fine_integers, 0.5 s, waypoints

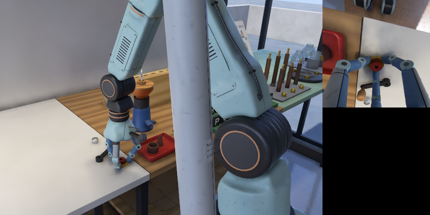R 355 66 14, -1 0 -100, 30 95 0, 32, tips 0 -24 146, 21 12 146, -21 11 145. Base. Camera -306 468 552, 69 -59 -42, -64 -77 3
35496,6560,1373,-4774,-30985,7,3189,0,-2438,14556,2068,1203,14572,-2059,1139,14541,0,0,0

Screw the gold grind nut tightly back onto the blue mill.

37191,4417,6266,-2705,-31307,64,1690,0,-1552,14220,764,475,14031,-877,518,14006,2,2,0
